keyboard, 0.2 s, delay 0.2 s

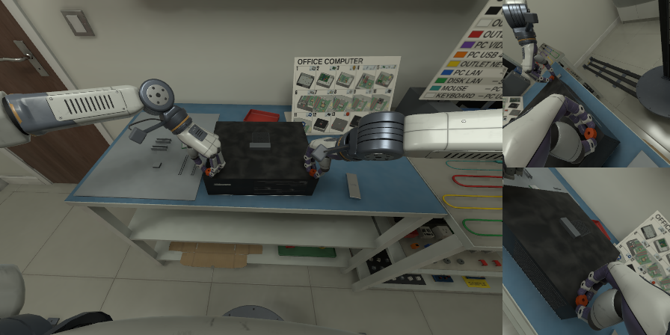R 182 401 349, 1 100 -1, -30 1 96, 12, tips 15 33 124, 24 60 125, 6 59 125, -9 40 59, -21 40 53. L -123 402 353, 0 100 0, -95 0 30, 11, tips 14 -32 124, 24 -58 125, 6 -58 124, -10 -40 58, -21 -40 52. Base. Head 4 48. Camera 510, 0 74 67, 100 0 0

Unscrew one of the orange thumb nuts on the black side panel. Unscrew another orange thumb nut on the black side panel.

R> w1 i1 q13 x12 ring -1 1 0 L> f1 q14 x11 ring -1 -1 -1 little 0 -1 -1
